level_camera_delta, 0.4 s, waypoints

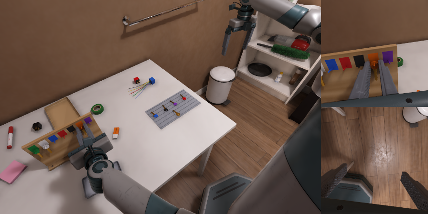R 382 491 844, 0 100 0, 93 0 37, 128. L -342 521 365, -58 22 79, 81 0 59, 19. Base. Camera 655, -5 74 67, 100 6 0

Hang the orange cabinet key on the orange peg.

R500500500 L499501501501500501515 B500500500
